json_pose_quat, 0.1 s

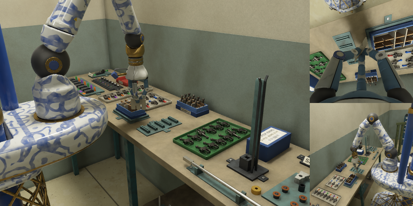R 404 71 114, -1 -1 -100, 72 70 -1, 0, tips 0 -9 146, 6 4 146, -5 4 146. Base. Camera -178 -898 539, 53 77 -37, 81 -58 -4
{"arm": {"position": [0.404, 0.071, 0.114], "rotation": [0.003, -0.389, -0.921, 0.005], "gripper": 0.000, "thumb": [0.000, -0.009, 0.146], "index": [0.006, 0.004, 0.146], "middle": [-0.005, 0.004, 0.146]}, "base": [0.000, 0.000, 0.000]}

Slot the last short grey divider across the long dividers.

{"arm": {"position": [0.412, 0.099, 0.114], "rotation": [0.003, -0.257, -0.966, 0.003], "gripper": 0.020, "thumb": [0.000, 0.011, 0.133], "index": [-0.018, -0.010, 0.127], "middle": [0.019, -0.011, 0.127]}}
